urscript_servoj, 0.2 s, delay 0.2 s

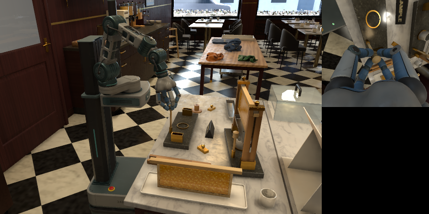R joints 125 -100 11 114 0 38 39, 342 -312 183, 26 -12 -96, 41 -89 23, 21, tips 0 -20 156, 19 0 156, 0 20 156, -20 0 157. Torso joints 585. Base. Camera 419 -1499 712, -10 91 -41, 99 10 -1
servoj([2.1857, -1.7513, 0.1955, 1.9829, 0.0039, 0.6699, 0.6825])
rq_move(222)
set_thumb([0.000, -0.020, 0.156])
set_index([0.019, 0.000, 0.156])
set_middle([0.000, 0.020, 0.156])
set_ring([-0.020, 0.000, 0.157])
set_torso([0.585])
set_base([0.000, 0.000, 0.0000])

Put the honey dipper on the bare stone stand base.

servoj([2.1862, -1.7521, 0.2133, 2.0008, 0.0042, 0.6338, 0.6836])
rq_move(246)
set_thumb([0.000, -0.011, 0.152])
set_index([0.006, 0.000, 0.150])
set_middle([0.000, 0.006, 0.149])
set_ring([-0.006, 0.000, 0.149])
